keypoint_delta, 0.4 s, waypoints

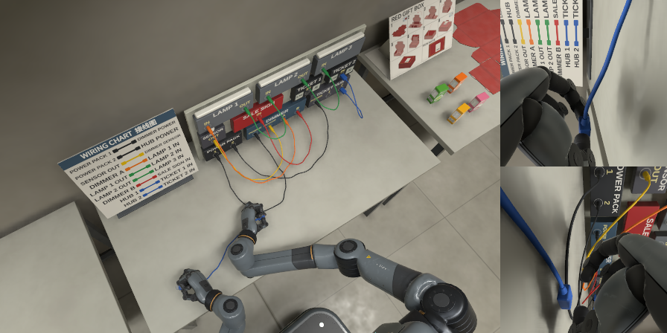R 47 1254 402, 67 60 45, -40 -22 89, 16, tips 17 24 108, 26 69 109, 6 44 75, -13 40 67. L -229 1223 136, -80 59 -11, 29 22 -93, 4, tips 16 -32 107, 25 -60 110, 6 -45 63, -14 -43 57. Base. Camera 1279, 0 90 43, 100 0 0

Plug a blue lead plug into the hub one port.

R502516501501501497497499505t500500500i500500500m500500500r500500499 L500500500498500503501502495t506477487i498523484m500500500r500500500 B500500500
